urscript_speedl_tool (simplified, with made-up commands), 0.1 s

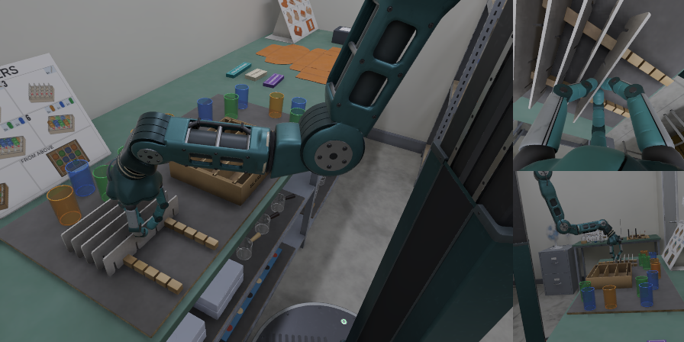R -203 506 466, 0 100 0, 88 0 -48, 7, tips 0 -11 153, 10 6 153, -11 6 153. Base. Camera 569, 3 61 79, 100 -5 0

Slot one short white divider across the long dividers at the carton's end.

speedl(in_tool([0.000, 0.000, -0.072, 0.00, 0.00, 0.00]), a=5)
rq_move(249)
set_thumb([0.000, 0.000, 0.000])
set_index([-0.019, -0.015, -0.002])
set_middle([0.000, 0.000, 0.000])
set_base([0.000, 0.000, 0.00])
